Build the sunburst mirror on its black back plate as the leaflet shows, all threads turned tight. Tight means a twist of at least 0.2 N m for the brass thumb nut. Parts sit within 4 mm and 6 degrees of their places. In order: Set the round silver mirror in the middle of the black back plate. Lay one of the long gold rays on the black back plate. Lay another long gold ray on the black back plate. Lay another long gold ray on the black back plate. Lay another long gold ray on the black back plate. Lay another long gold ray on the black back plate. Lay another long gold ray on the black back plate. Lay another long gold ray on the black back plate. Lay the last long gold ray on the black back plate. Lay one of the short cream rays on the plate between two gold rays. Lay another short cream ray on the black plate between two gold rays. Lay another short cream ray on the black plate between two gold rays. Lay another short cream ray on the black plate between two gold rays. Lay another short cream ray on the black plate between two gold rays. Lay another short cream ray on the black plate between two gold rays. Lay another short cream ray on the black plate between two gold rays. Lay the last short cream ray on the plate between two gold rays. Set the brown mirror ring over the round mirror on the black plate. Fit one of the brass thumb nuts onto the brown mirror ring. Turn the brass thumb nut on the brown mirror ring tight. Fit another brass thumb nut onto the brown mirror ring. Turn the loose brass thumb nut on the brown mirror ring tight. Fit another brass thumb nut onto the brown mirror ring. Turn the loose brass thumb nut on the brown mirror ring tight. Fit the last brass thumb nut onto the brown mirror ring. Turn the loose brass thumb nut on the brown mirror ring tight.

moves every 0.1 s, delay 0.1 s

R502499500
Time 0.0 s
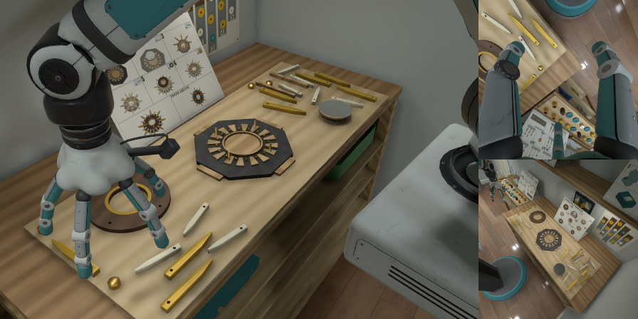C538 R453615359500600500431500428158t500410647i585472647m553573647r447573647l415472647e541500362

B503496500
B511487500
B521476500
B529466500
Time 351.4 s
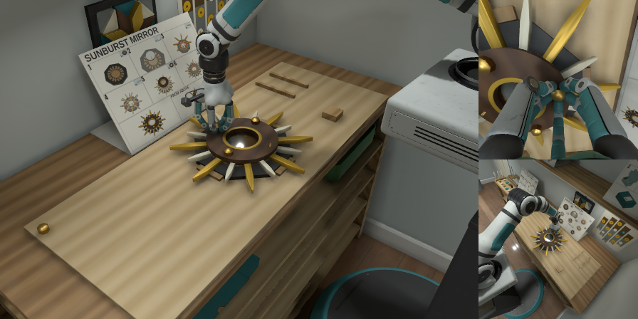C538 R485670503500600500528500596020t500483645i516494646m512514646r489515646l483494646e552535473

R502499501500552500500
R502499501500552500500i487505492m488489492l513508493
R502499500500551500500
R502499500500551500500
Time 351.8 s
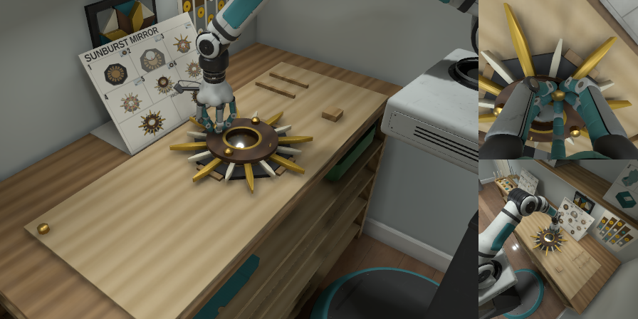C538 R485670503500600500588500548020t500483645i516494646m511514646r489515646l483494646e552535474

R502499500500551500500
R502499500500536501500
R502499500500515501500
Rm487490492l513507492
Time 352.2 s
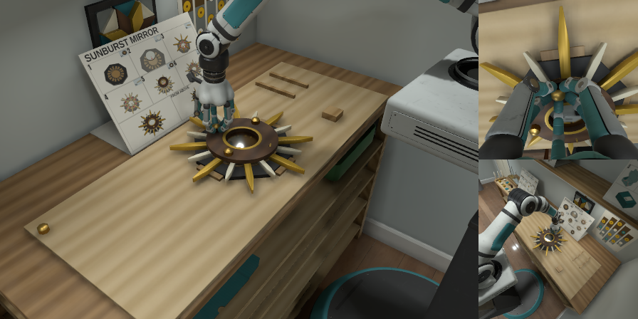C538 R485670503499600500598501482020t500483645i516494646m512514646r489516646l483495646e552535474

hold
Rt500507496i489505493m489491493r507489493l512506493
Rt500503498i495502497m495496497r503495497l506503497
R502499500500499500500t500499500i500500501m501500500r500501500l500500501
R502499500500498500500i501500500l499500500
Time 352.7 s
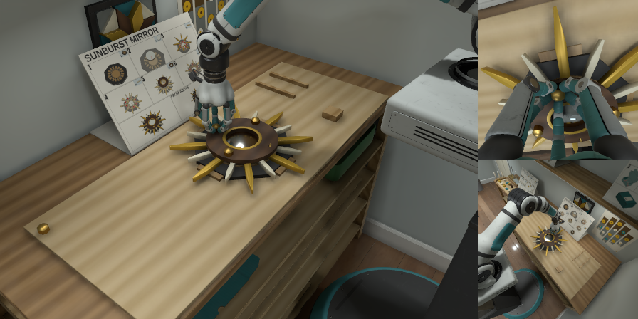C538 R485670503499600500598501479021t500482645i517494646m511514646r489516646l483494646e552535474

R502499500500496500500m500501500r500501500
R502499500500490500500t500499500i500500499m500501500l499501500
R502499500500482500500t500498500i501500500m501502500r499501500l498500500
R501499500500471500500t500494500i506498500m504506500r497504500l493499500
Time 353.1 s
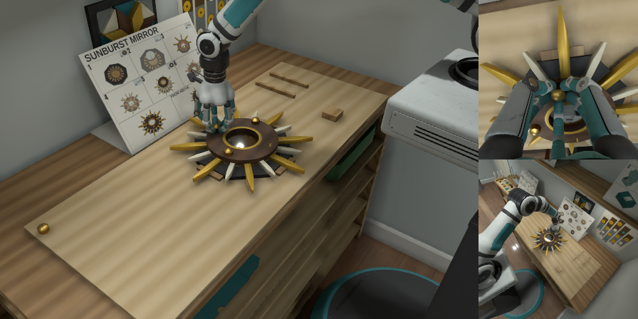C538 R485670503499600500599501487024t500480646i518493646m512515647r489517646l481493647e552535474

R501499500500461500500t500493500i508498500m504507500r496505500l491499499
R501499500501454500500i506498500m503505500l491499499
R501499500501451500500l497499500
R501498500500450500500
